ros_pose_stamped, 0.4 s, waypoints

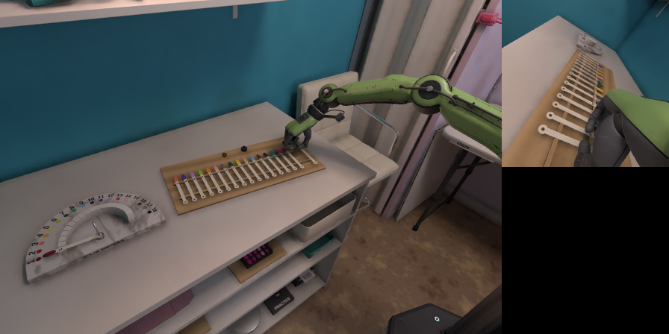R 463 -678 47, 3 2 -100, 100 -1 3, 5, tips 17 32 107, 18 62 108, 7 43 75, -10 40 67. Base. Camera 894 71 659, -26 -73 -64, -95 30 4
pose: {position: {x: 0.4629, y: -0.6784, z: 0.0469}, orientation: {x: 0.710, y: 0.704, z: 0.017, w: 0.004}}
gripper: {position: 0.0054}
thumb: {thumb_x: 0.0174, thumb_y: 0.0321, thumb_z: 0.1066}
index: {index_x: 0.0179, index_y: 0.0617, index_z: 0.1080}
middle: {middle_x: 0.0067, middle_y: 0.0433, middle_z: 0.0746}
ring: {ring_x: -0.0099, ring_y: 0.0402, ring_z: 0.0666}
base: {forward: 0.0000, left: 0.0000, turn_left: 0.000}

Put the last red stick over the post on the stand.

pose: {position: {x: 0.4681, y: -0.6777, z: 0.0445}, orientation: {x: 0.709, y: 0.705, z: 0.014, w: 0.001}}
index: {index_x: 0.0178, index_y: 0.0615, index_z: 0.1079}
middle: {middle_x: 0.0066, middle_y: 0.0433, middle_z: 0.0748}
ring: {ring_x: -0.0099, ring_y: 0.0402, ring_z: 0.0668}
base: {forward: 0.0015, left: 0.0000, turn_left: 0.002}
